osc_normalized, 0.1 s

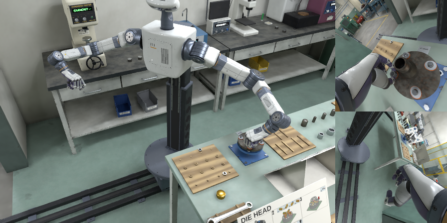R 440 -421 1018, 24 9 -97, -36 93 0, 22, tips 16 21 107, 17 72 108, 7 44 74, -10 40 66, -22 39 60. L 236 627 905, 0 0 -100, -45 90 0, 2, tips 12 -34 123, 25 -58 125, 7 -44 72, -10 -41 65, -21 -39 58. Base. Camera 1307 775 1906, -67 -42 -61, -52 85 -1

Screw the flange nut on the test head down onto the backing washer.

[0.000, 0.000, 0.000, 0.000, 0.000, 0.000, 0.54, 0.000, 0.000, 0.000, 0.000, 0.000, 0.000, 0.000, 0.000, 0.000, 0.000, 0.000, 0.000, 0.000, 0.000, 0.000, 0.002, 0.001, -0.002, -0.001, 0.001, -0.047, 1.00, 0.009, -0.017, -0.015, 0.001, 0.013, -0.014, 0.000, 0.000, -0.010, 0.000, 0.000, -0.009, 0.006, 0.000, -0.009, 0.000, 0.000, 0.002]
